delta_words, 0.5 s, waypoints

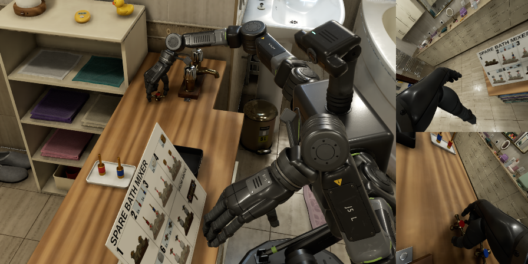R -139 1018 1456, 0 100 0, -78 0 -62, 39, tips 15 10 125, 15 84 126, 7 43 74, -10 41 65, -21 40 59. L 92 623 499, 0 100 0, 99 0 16, 96, tips 15 12 123, 21 -106 124, 4 -106 125, -13 -107 122, -28 -104 102. Base. Camera 1838, 1 64 77, 100 -2 0

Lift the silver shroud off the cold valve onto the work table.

R right 5 up 50 away 6 cw 1 close 1t500501500i500500500m500500500r500499500l500500501 L right 0 B500500500
